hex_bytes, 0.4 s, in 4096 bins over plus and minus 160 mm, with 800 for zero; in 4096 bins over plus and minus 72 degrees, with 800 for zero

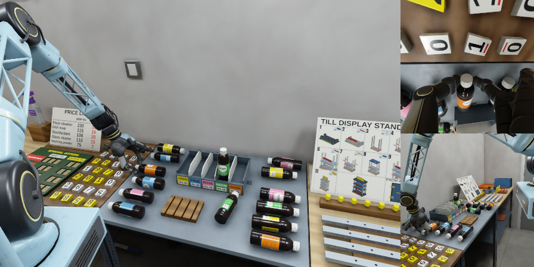R -340 683 997, 37 93 2, 29 -13 95, 22, tips 0 -26 176, 30 116 164, 0 20 178, -30 112 167. Base. Camera 717, -3 47 88, 100 6 0

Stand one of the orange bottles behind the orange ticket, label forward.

6098545FF81684D830F4780080C7F98007B18338008008008007C3829800800800
